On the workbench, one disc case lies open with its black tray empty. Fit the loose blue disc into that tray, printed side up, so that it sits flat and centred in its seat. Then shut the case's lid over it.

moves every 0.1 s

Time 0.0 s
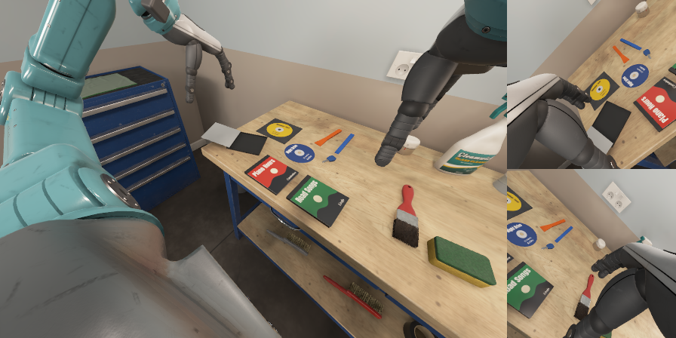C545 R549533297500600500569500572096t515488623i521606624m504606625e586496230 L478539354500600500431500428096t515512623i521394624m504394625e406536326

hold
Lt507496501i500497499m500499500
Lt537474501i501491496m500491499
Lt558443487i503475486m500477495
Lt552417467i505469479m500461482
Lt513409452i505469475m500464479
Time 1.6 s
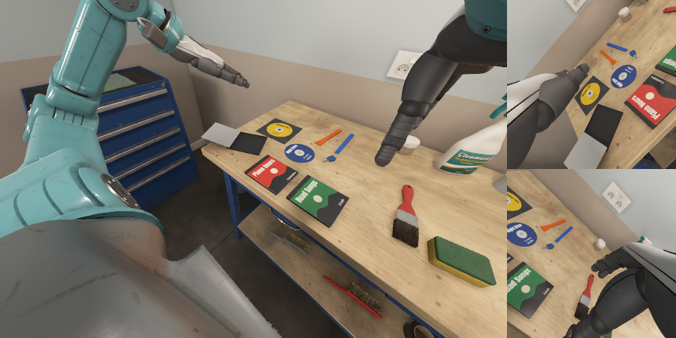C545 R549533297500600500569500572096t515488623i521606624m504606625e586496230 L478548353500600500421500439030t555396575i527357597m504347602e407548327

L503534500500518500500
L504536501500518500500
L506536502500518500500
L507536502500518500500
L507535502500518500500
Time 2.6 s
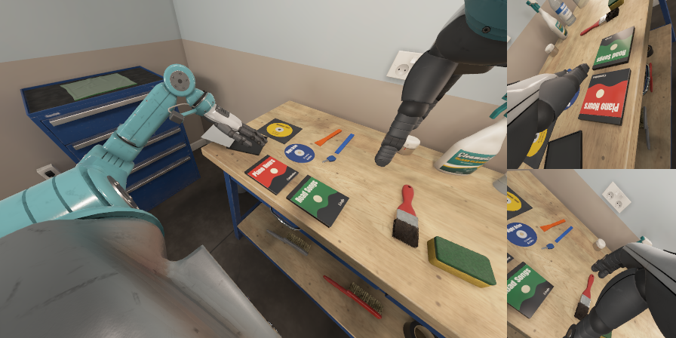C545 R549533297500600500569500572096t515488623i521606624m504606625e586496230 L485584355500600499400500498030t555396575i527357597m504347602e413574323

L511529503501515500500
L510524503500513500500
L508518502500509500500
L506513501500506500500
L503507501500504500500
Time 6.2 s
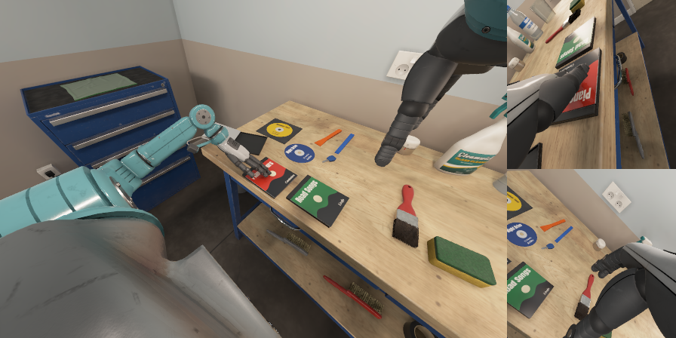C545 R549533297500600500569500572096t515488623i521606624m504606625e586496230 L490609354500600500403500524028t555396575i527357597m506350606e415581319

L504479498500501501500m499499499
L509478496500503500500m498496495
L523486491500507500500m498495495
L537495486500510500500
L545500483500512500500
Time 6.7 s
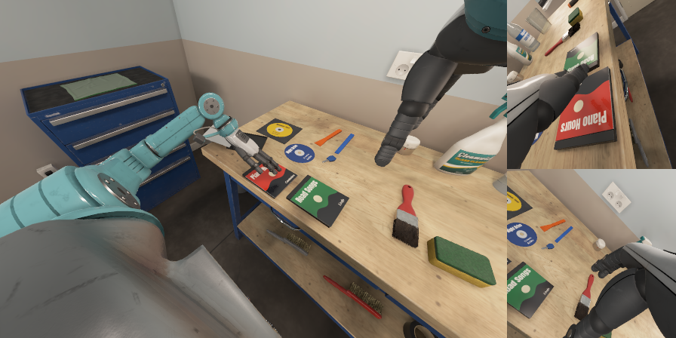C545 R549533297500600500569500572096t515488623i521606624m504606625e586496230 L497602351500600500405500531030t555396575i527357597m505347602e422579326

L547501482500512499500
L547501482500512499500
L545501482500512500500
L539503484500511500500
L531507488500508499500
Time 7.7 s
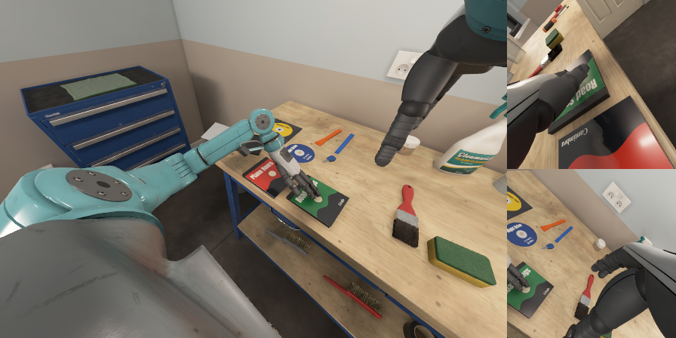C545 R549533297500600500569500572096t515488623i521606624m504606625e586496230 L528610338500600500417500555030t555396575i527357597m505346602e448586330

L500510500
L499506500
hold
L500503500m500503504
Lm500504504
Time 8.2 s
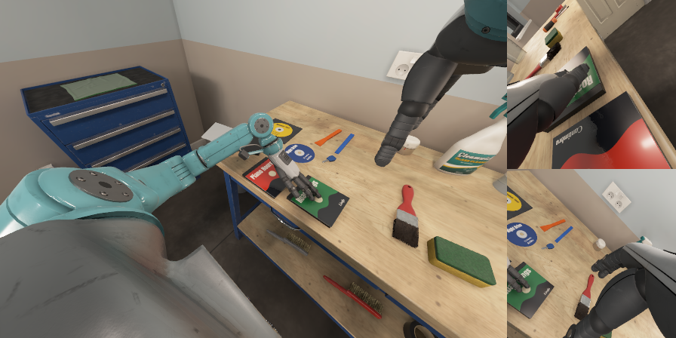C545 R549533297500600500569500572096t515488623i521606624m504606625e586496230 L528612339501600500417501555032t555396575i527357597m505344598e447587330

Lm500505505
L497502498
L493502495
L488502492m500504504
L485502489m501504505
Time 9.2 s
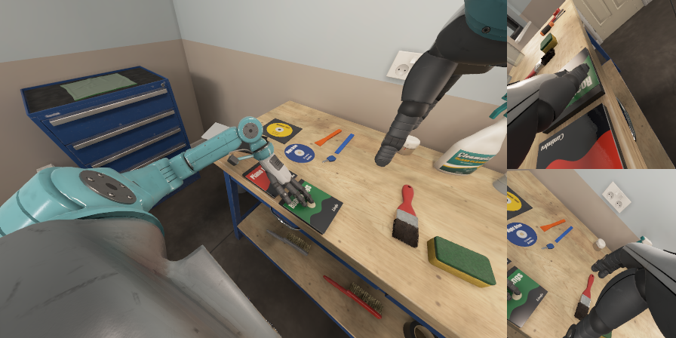C545 R549533297500600500569500572096t515488623i521606624m504606625e586496230 L521612333502600499416502555031t555396575i527357597m503345599e439588327

hold
Lm503507508
L499498500m503506507
L499494500
L499489500m503506507
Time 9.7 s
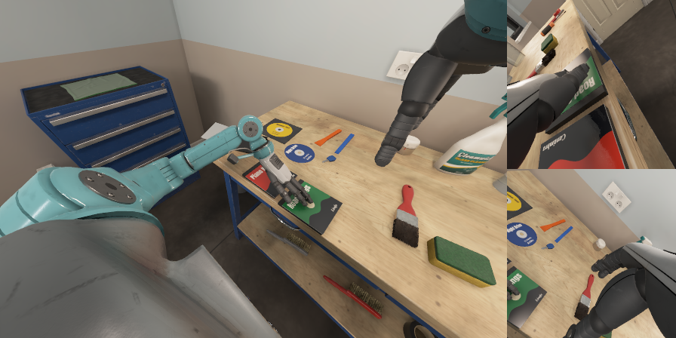C545 R549533297500600500569500572096t515488623i521606624m504606625e586496230 L521611333501600499417501555030t555396575i527357597m505347603e439587328

L499485500
L499480503500499501500m499500500
L499478509500496500500m498497496
L499484520500491500500m498496495e503494505
L498493530500486500500e501496503
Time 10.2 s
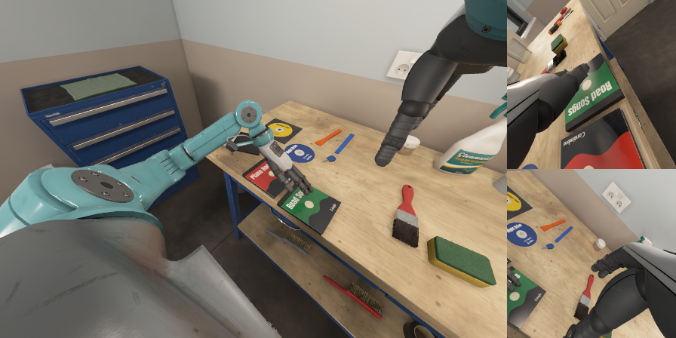C545 R549533297500600500569500572096t515488623i521606624m504606625e586496230 L520602336500600500414500552029t555396575i527357597m505349605e440584331

L499498537500483500500m499498498
L499499540500482500500
L501499541501481500500
L501500541501481500500
L503499539500481500500
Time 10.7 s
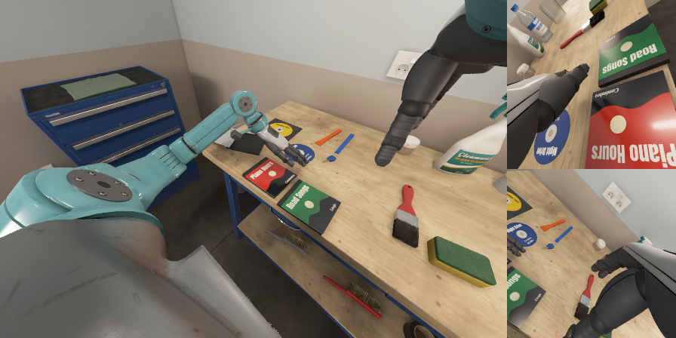C545 R549533297500600500569500572096t515488623i521606624m504606625e586496230 L520601356500600500402500522030t555396575i527357597m504347602e441581333

L504499537500482500500
L505499533501485500500
L504500527501488500500
L503500520501490500500
L502500514501493500500
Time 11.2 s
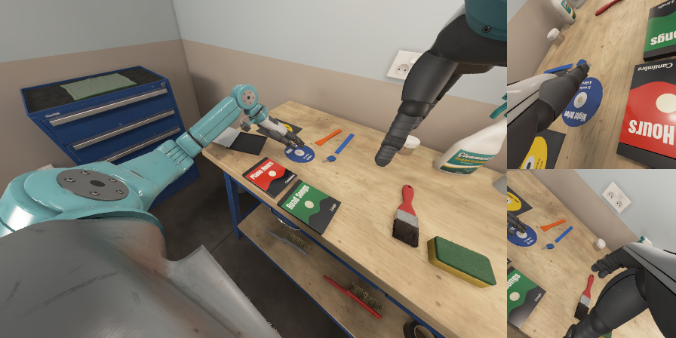C545 R549533297500600500569500572096t515488623i521606624m504606625e586496230 L522601374500600500400500492030t555396575i527357597m504347602e446579335

L502500507
L501500503500499500500
hold
hold
L500506499
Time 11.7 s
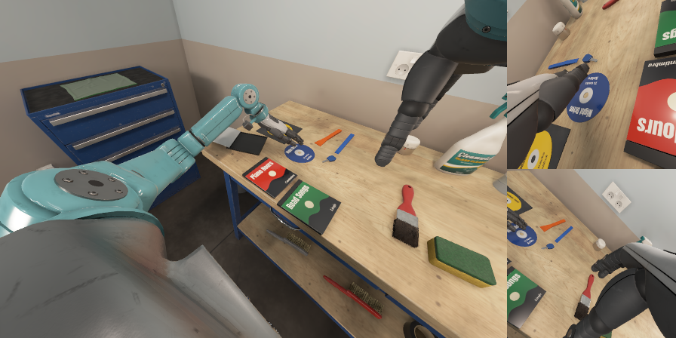C545 R549533297500600500569500572096t515488623i521606624m504606625e586496230 L523601376500600500401500489030t555396575i527357597m504347602e447579335

L500513499
L500518500
L500518500
L500516500
L500514500
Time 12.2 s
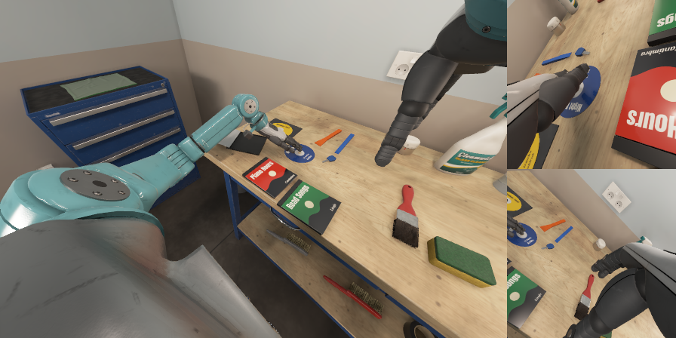C545 R549533297500600500569500572096t515488623i521606624m504606625e586496230 L523609376500600500401500489030t555396575i527357597m504347602e446582334

L500513500
L500511500
L500509500
L500508500
L500506500m500500499
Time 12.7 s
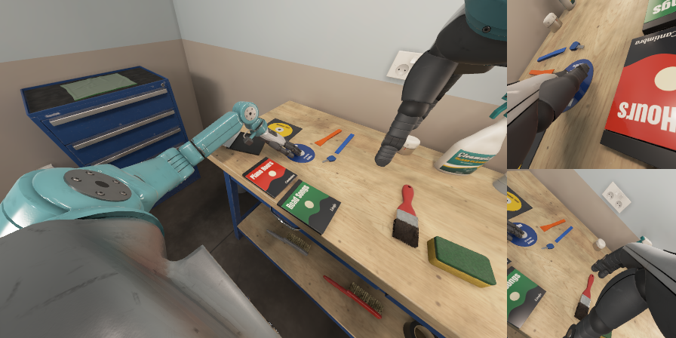C545 R549533297500600500569500572096t515488623i521606624m504606625e586496230 L523614376501600500401501489031t555396575i527357597m504345600e446584332

L500504499500500501500m500502502
hold
hold
L499503496
L498504492500502501500m501504505
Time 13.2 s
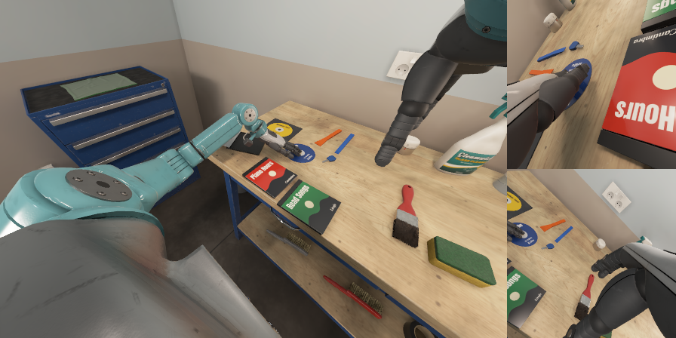C545 R549533297500600500569500572096t515488623i521606624m504606625e586496230 L523615376501600500401501489031t555396575i527357597m503344598e445584332

L496504484500504502500
L495503477499505502500m502505506
L495503471499507502500m502506507
L498503466499508502500
L508503465499509502500m503507508
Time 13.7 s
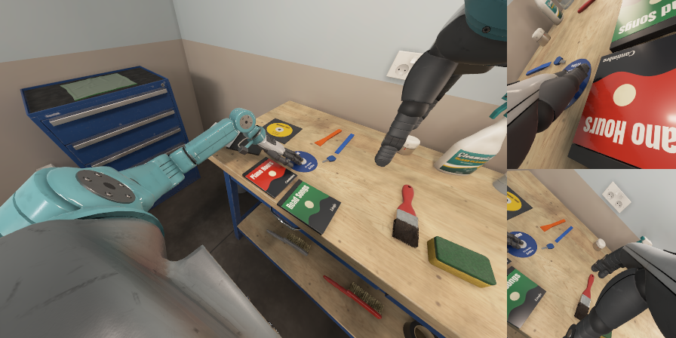C545 R549533297500600500569500572096t515488623i521606624m504606625e586496230 L521615366502600501400502497031t555396575i527356596m503344598e439586329

L518503467499509503500m503507508
L526503471499509503500m503507508
L529504474499509503500m503508509
L531504476500509503500
L532504476500508503500m503508509
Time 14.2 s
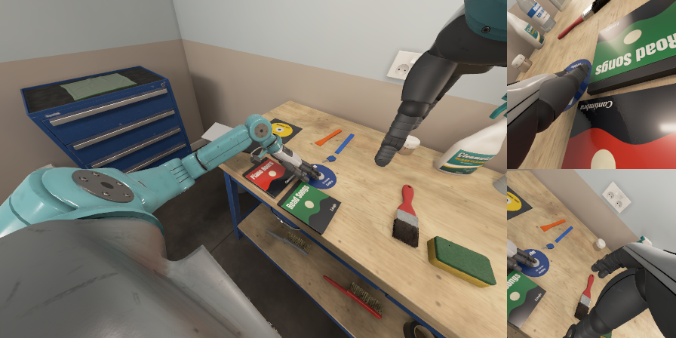C545 R549533297500600500569500572096t515488623i521606624m504606625e586496230 L534614349503600501401502513031t555396575i527357597m504345600e448589328

L532504476499508503500
L532505477499508503500m502508509
L532505477500509503500
L530504475500509504500
L527505472500509504500
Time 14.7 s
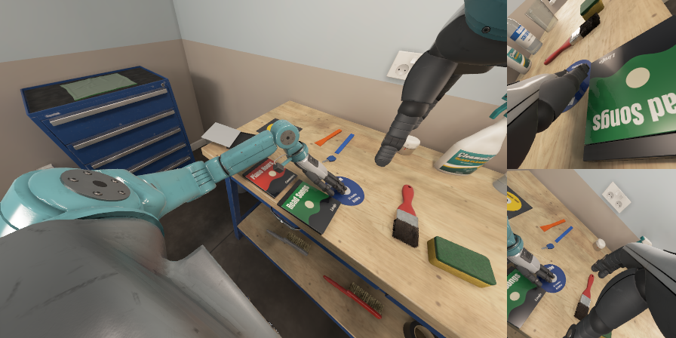C545 R549533297500600500569500572096t515488623i521606624m504606625e586496230 L551614337503600500404503526030t555396575i527357597m505346602e463591327

L522505469501509504500
L511505465501509504500m502507507
L498505463500509504500
L487505463500510504500
L480505465500510504500m503508508
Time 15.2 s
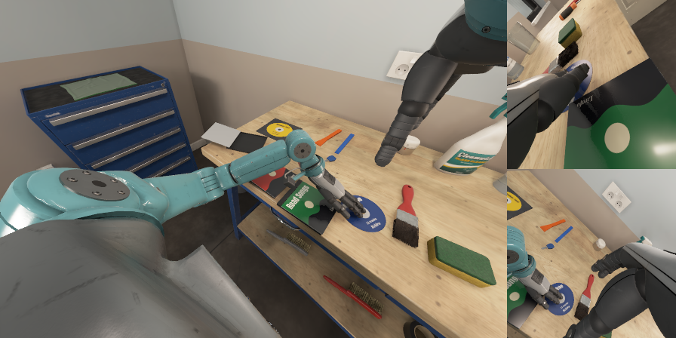C545 R549533297500600500569500572096t515488623i521606624m504606625e586496230 L555614320503600499409503541030t555396575i527357597m504346601e467593324

L477505467501509504500
L477505469501509503500e487508494
L479505472500508503500e490507494
L482505477500507504500e492504496
L485504482501506504500m504508509
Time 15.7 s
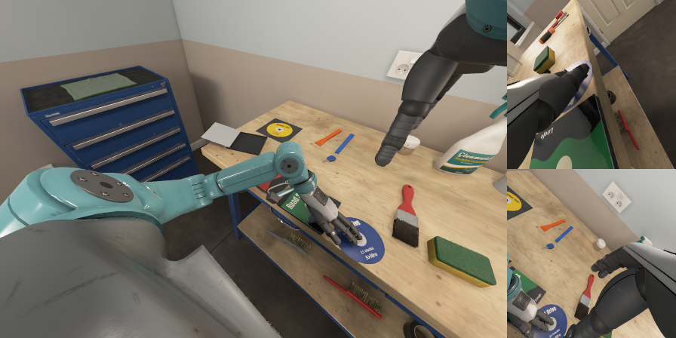C545 R549533297500600500569500572096t515488623i521606624m504606625e586496230 L545614305504600499415504552030t555396575i527357597m504346601e459597322

L489504487501504504500
L493501493
L497497497
L498493500m503507507
L499490500m502507507
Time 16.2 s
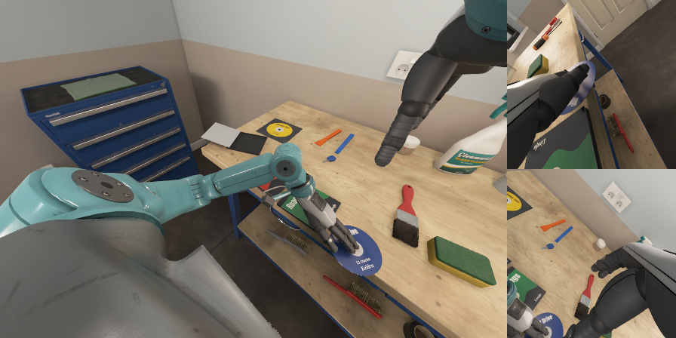C545 R549533297500600500569500572096t515488623i521606624m504606625e586496230 L542613301502600499416502555028t555396575i527357597m507350606e459597322

L499486500501501502500m500507506
L500482500m499499499
L500481500m497494494
L500483500m497492492
L500489500m498494494
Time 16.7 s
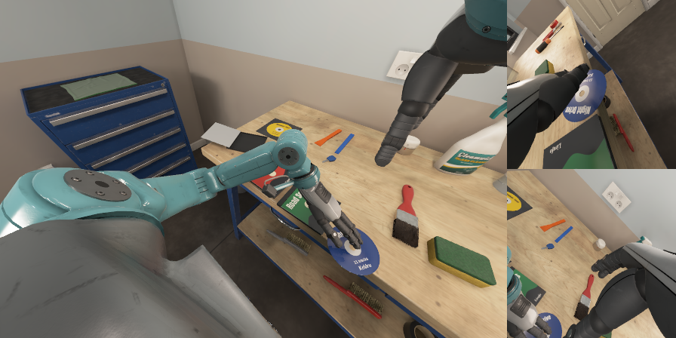C545 R549533297500600500569500572096t515488623i521606624m504606625e586496230 L541604301500600500417500556029t555396575i527357597m505349605e463593325

hold
hold
Lm500500499
Lt501500500m500499499
Lt511507504i499505506m500501501
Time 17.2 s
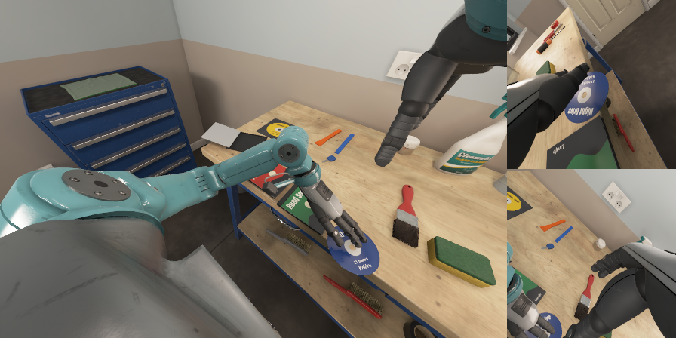C545 R549533297500600500569500572096t515488623i521606624m504606625e586496230 L541603302500600500417500556031t556397575i527357597m504346601e464593325

Lt523532520i498515515m500510510
Lt514562538i496529523m500531521
Lt481586546i496530521m500535520
Lt443589532i497520512m500534513
Li498513506m500521505
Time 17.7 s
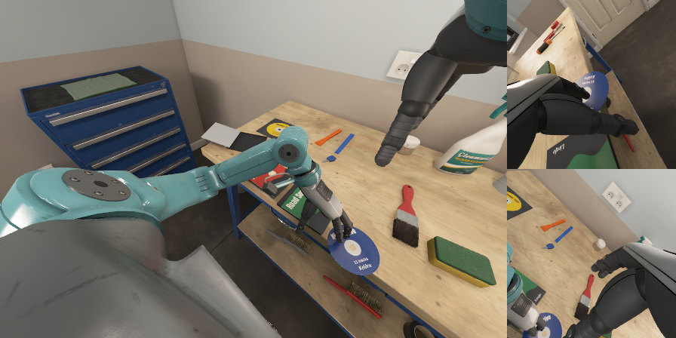C545 R549533297500600500569500572096t515488623i521606624m504606625e586496230 L541603301500600500417500556079t554479623i522388622m504382624e464593325

Lt467532501m500512502
Lt490514497
Lt493500500i500505502m500503500
L500500499499500499500t494492501i500512502m500507500
L499499497498499496500t495490501i500516501m500512500
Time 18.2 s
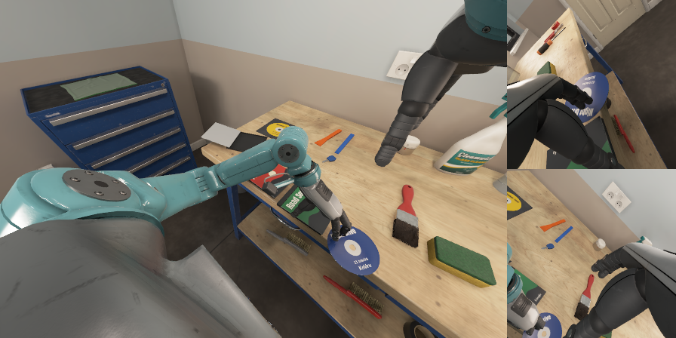C545 R549533297500600500569500572096t515488623i521606624m504606625e586496230 L541603301501600499417502555091t516506625i521402626m505397625e463593325

L498498495497498493500t499488500m500512500
L497498493495497491500t500491499i500509499m500512500
L497497491494497489500t500491500i500510500m500512500
L497497489493497487500t500489500i500512500m499512500
L496497488492496486500t500488500i500505500m499512500
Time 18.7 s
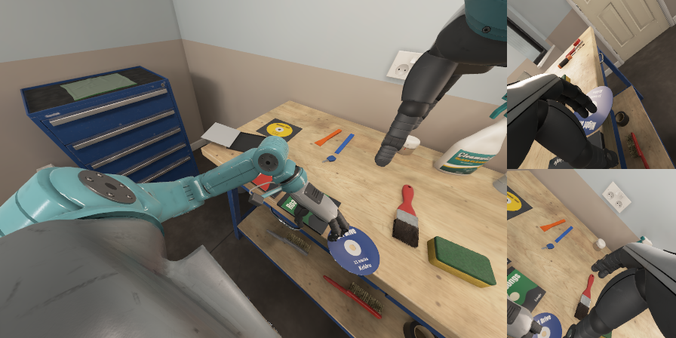C545 R549533297500600500569500572096t515488623i521606624m504606625e586496230 L541601296521597489416524549057t515490625i521420625m504416625e454598320

L495497488492496485500i500505500m500505500e472516476
L496496488492496484500t500497500i500503500m500505500
L496496487491496484500t500502500i500501500m500501500
L496497487491496485500t500492499i500506499m500505499
L496498487492496485500t500498500i500501500m500502500
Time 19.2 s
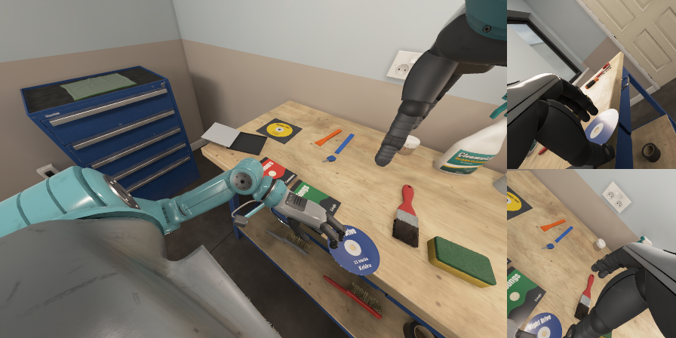C545 R549533297500600500569500572096t515488623i521606624m504606625e586496230 L539599290546586478423551538047t515484624i521423625m504422625e438605307

L498501489492496484500t500491499i500506499m500503499
L499506493492497484500t500502500i500498500m500500501
L501512498493499484500
L503517501493500484500i500497501
L504519502493500484500
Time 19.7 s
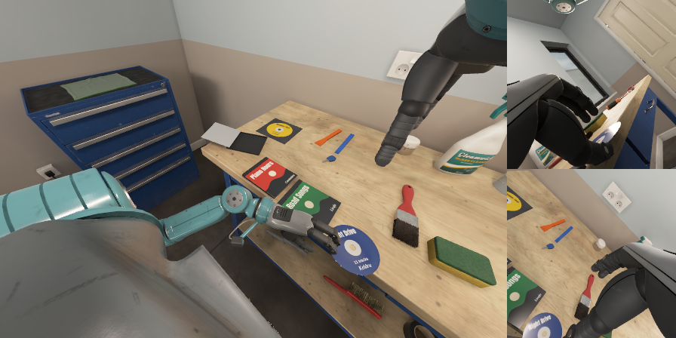C545 R549533297500600500569500572096t515488623i521606624m504606625e586496230 L540603287571563468443578525044t515482624i521424625m504424626e428608291

L503518503494500485500m500500499
L503515502495499487500
L503513502496499489500
L502510501497500492500
L501506501498500494500
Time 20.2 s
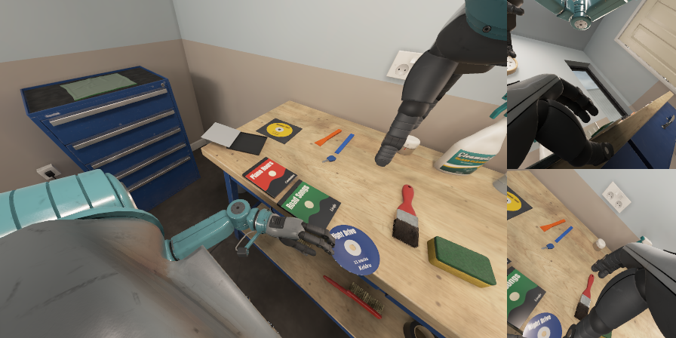C545 R549533297500600500569500572096t515488623i521606624m504606625e586496230 L542609288582544464460590517044t515482624i521424626m504424625e432613278

L501504500
hold
hold
hold
L506499499500501500500t500496500i500505499m500503500
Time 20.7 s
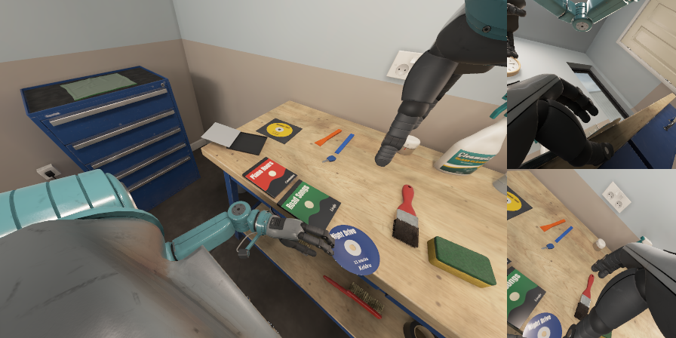C545 R549533297500600500569500572096t515488623i521606624m504606625e586496230 L543610287583542464461591517044t515482624i521424626m504424625e433613276

L512500499t500495500i500506499m500504500
L515500499i500505500m500504500
L515500499t500496500i500504500m500504500
L514500499t500497500i500503500m500504500
L512500499t500497500i500504500m500504500
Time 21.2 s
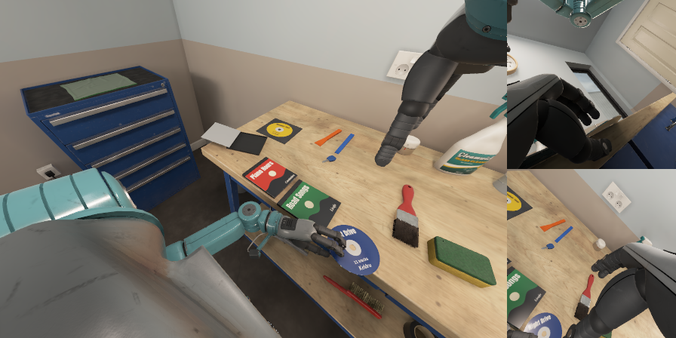C545 R549533297500600500569500572096t515488623i521606624m504606625e586496230 L550610287583542463461591517031t516476624i521431625m504430625e440615278

L507500500t500496500i500504500m500504500
Li500504500m500504500
Lt500496500i500504500m500504500
Lt500496500i500504500m500504500
Lt499496500i500504500m500504500
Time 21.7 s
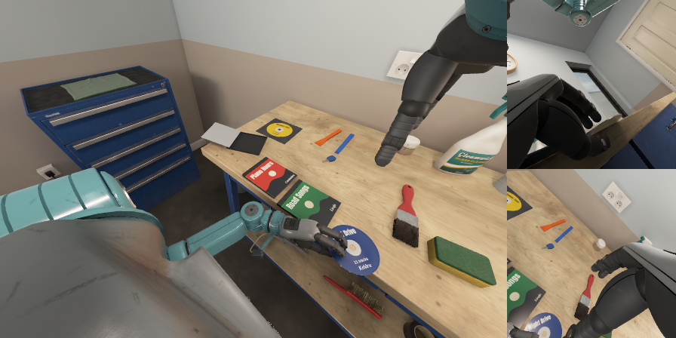C545 R549533297500600500569500572096t515488623i521606624m504606625e586496230 L551610287583542463461591517020t516471624i521437625m504436625e441615278

Lt499496500i500504500m500504500
Lt500496500i500504500m500504500
Lt500496500i500504500m500504500
Lt500496500i500504500m500504500
Lt500496500i500504500m500504500
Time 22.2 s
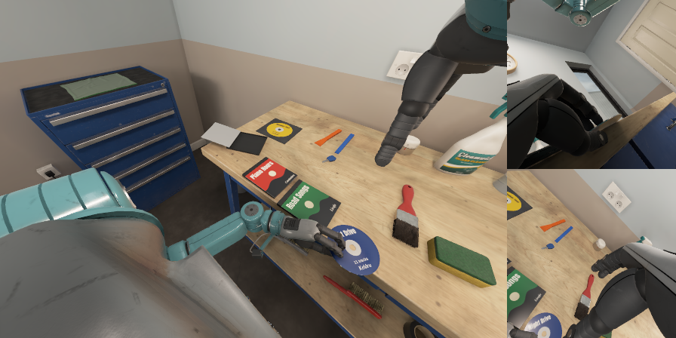C545 R549533297500600500569500572096t515488623i521606624m504606625e586496230 L551610287583542463461591517008t515466624i521443625m504442625e441615278

Lt500496500i500505500m500504500
Lt500496500i500505500m500504500
Lt500496500i500505500m500505500
Li500501500m500499500
Lt500495498i500504498m500502499
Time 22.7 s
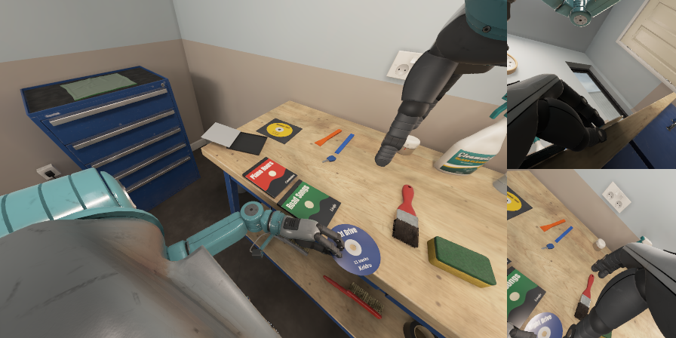C545 R549533297500600500569500572096t515488623i521606624m504606625e586496230 L551610287583542463461591517002t515462625i521446626m504444626e441615279

Lt501490496i499507497m500503498
Lt501488495i499509496m500505497
Lt501488495i499510496
Lt501487495i499511495m501505497
L500500500m501504498
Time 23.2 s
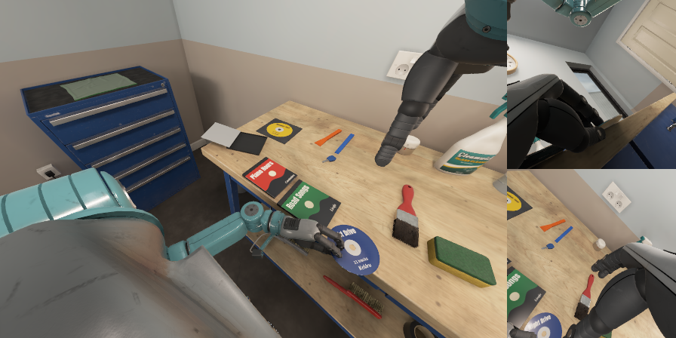C545 R549533297500600500569500572096t515488623i521606624m504606625e586496230 L551610287583542463462591517000t515460623i521447625m504446624e441615278

L500497500
L499491499
L499485499501500501500
L499481499
L499478499501500502500
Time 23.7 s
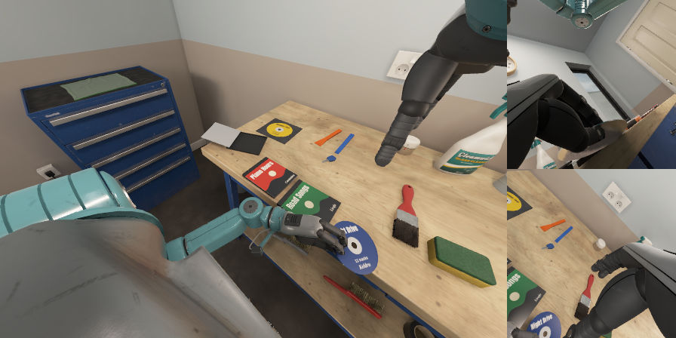C545 R549533297500600500569500572096t515488623i521606624m504606625e586496230 L551603286582543464460590518000t515459623i520448625m505446624e440614280

L499476499501500503500
L500471500501500504500
L501466501502500505500
L502466501502500505500
L501469501502500504500
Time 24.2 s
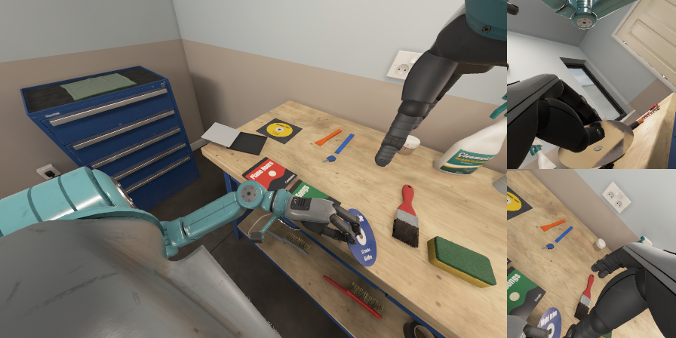C545 R549533297500600500569500572096t515488623i521606624m504606625e586496230 L551587286579551466453586521000t515459623i520448625m505446624e439611293

L501476501501500503500
L501483501501500503500
L501491500
hold
hold
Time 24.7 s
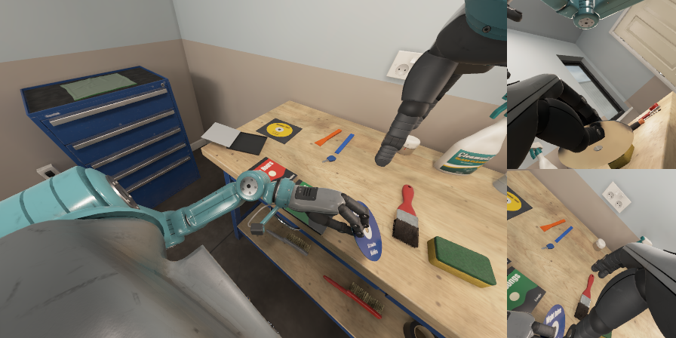C545 R549533297500600500569500572096t515488623i521606624m504606625e586496230 L551581287577555466450584522000t515459623i520448625m505446624e442609300

L496499507499499500500
L492499514498498500500
L487498522497498501500
L484498528496497501500
L480497535496496501500
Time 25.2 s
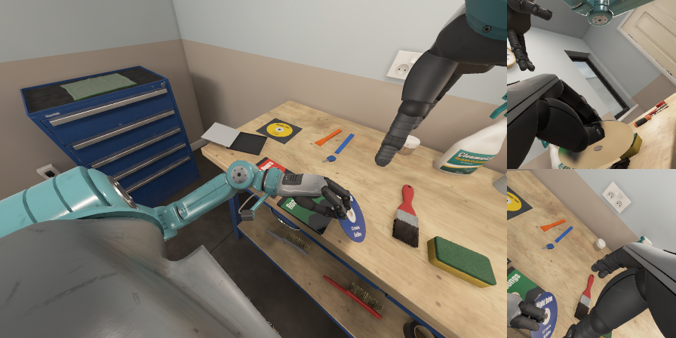C545 R549533297500600500569500572096t515488623i521606624m504606625e586496230 L546580295577554467449584517000t515459623i520448625m505446624e437607302

L478497539495496501500
L476497542495496501500
L476496542495496501500
L476496542494496502500
L476496543494495502500
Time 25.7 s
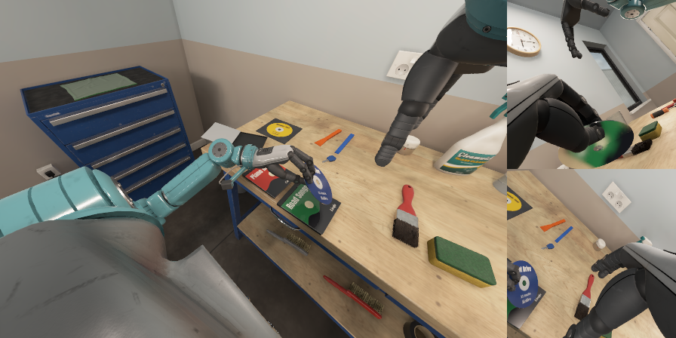C545 R549533297500600500569500572096t515488623i521606624m504606625e586496230 L533578320578553467445584503000t515459623i520448625m505446624e428603304

L476497543495495501500
L476497542495496501500
L476496542494496502500t502490496
L476496543495495502500
L476496543495495501500
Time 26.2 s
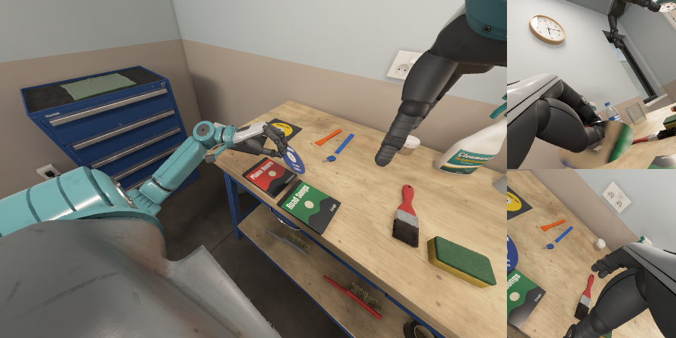C545 R549533297500600500569500572096t515488623i521606624m504606625e586496230 L520576343580551469444582491000t515459623i520448625m505446624e425599309

L476497542495496501500
L476497542494496502500
L476498542494495502500e496485516
L476501543495495502500
L476504542495495502500
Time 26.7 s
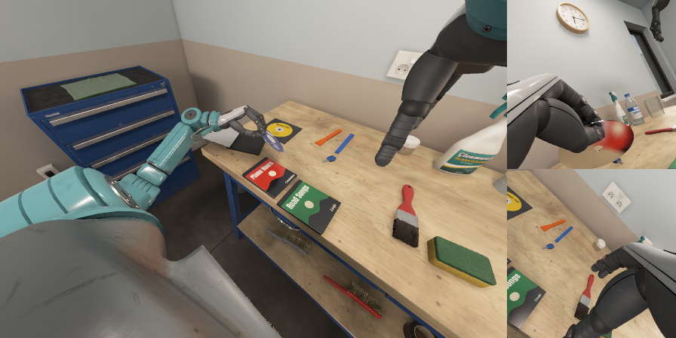C545 R549533297500600500569500572096t515488623i521606624m504606625e586496230 L507575366581551470442579478000t515459623i520448625m505446624e425592316

L476506542495495501500
L476508542495496501500
L477509541495496502500
L479509539495496502500
L481508533496496502500
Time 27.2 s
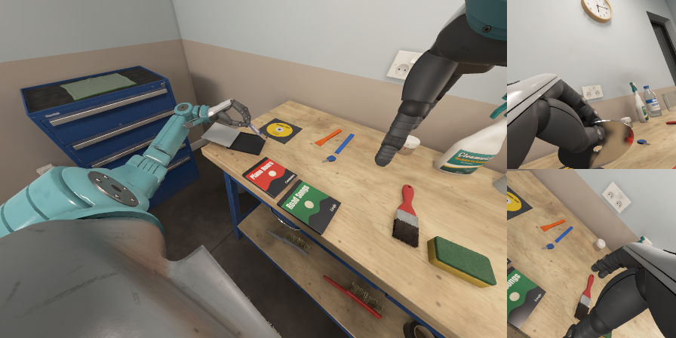C545 R549533297500600500569500572096t515488623i521606624m504606625e586496230 L496579387582549471443575466000t515459623i520448625m505446624e429584326

L484506527497496502500
L488504520498497501500
L493503514498498501500
L497502507
L499501502
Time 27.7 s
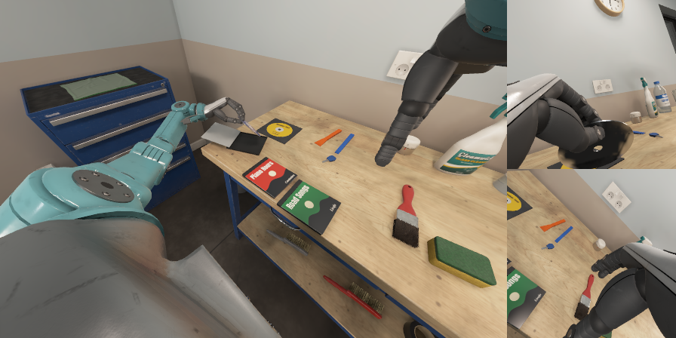C545 R549533297500600500569500572096t515488623i521606624m504606625e586496230 L491581395582550472443573462000t515459623i520448625m505446624e434578332

hold
hold
L500506501499500499500
L500512501498501499500
L500515500498501499500
L500515500498501499500
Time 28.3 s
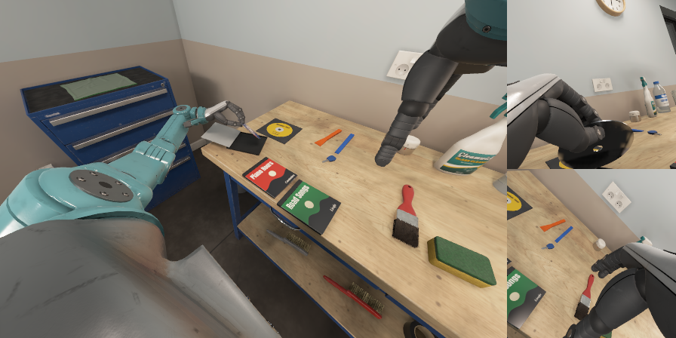C545 R549533297500600500569500572096t515488623i521606624m504606625e586496230 L491585395582548470443572461000t515459623i520448625m505446624e436578333

L500514500498501499500
L500511500499501499500
L500507500
hold
hold
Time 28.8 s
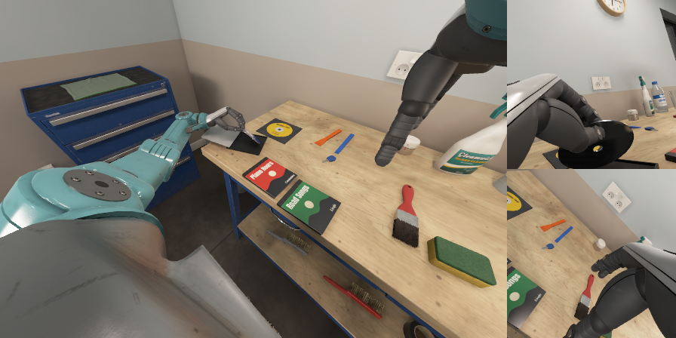C545 R549533297500600500569500572096t515488623i521606624m504606625e586496230 L491590395583547469444573460000t515459623i520448625m505446624e439577334

hold
L500500500501500502500t501495498i500505498m500502499
L499500499503500504500t500501500i500501500m500501500
L499501499505500506500i500499500m500499500
L499501499506499507500t500501500i500498500m500498500
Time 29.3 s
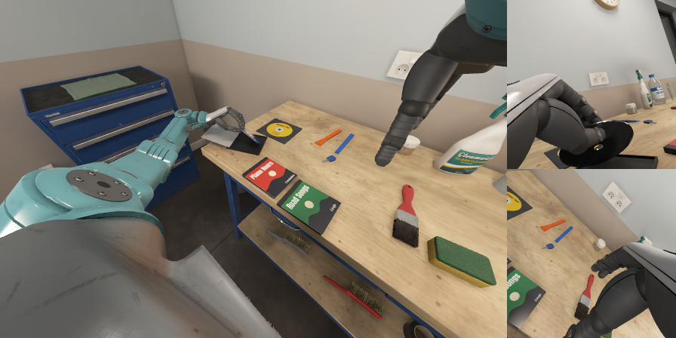C545 R549533297500600500569500572096t515488623i521606624m504606625e586496230 L491590395579553471439571464000t515461623i520447625m505446624e437578334

L499502498506499508500t500501500i500497500m500497500e485501494
L498503498506499508500t500502500i500497500m500497500
L498504497507499509500t500510500i500489500m500491500
L499505497508499509500t500516501i500484500m500486501
L499506497508499510500t500520501i500480500m500481501
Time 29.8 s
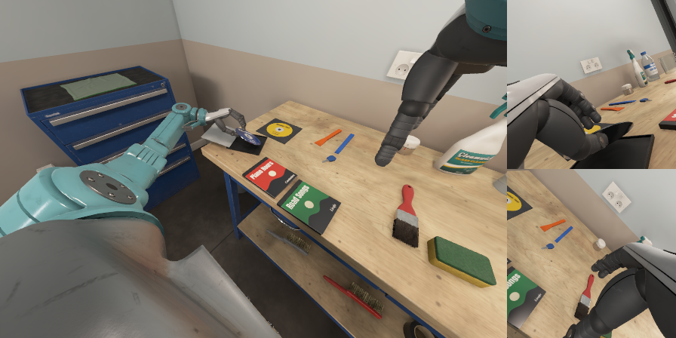C545 R549533297500600500569500572096t515488623i521606624m504606625e586496230 L490593394570569481429564471023t515472624i520434625m505434625e430578330

L499506497508499510500t500517501i501484501m500484501
L499506497508499510500t500511500i501490500
L499506497508499510500t500506500
L500507496507499510500
L500508496507499509500
